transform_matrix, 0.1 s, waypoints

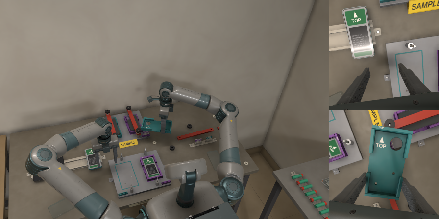R 637 -178 127, 1 0 -100, 85 -52 1, 89. L 536 190 82, 0 -1 -100, -8 -100 1, 76. Base. Camera -544 415 1379, 68 -34 -65, -41 -91 5
right matrix: 0.521 0.853 0.007 0.637 0.853 -0.521 -0.002 -0.178 0.002 0.007 -1.000 0.127; gripper: 0.089
left matrix: 0.997 -0.084 -0.003 0.536 -0.084 -0.996 -0.010 0.190 -0.002 0.010 -1.000 0.082; gripper: 0.076
base: 0.000 0.000 0.000

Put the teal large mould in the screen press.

right matrix: 0.624 0.782 -0.003 0.611 0.782 -0.624 0.004 -0.140 0.001 -0.005 -1.000 0.134; gripper: 0.079
left matrix: 0.996 -0.093 0.004 0.553 -0.093 -0.996 -0.003 0.235 0.005 0.003 -1.000 0.082
base: 0.000 0.001 0.000
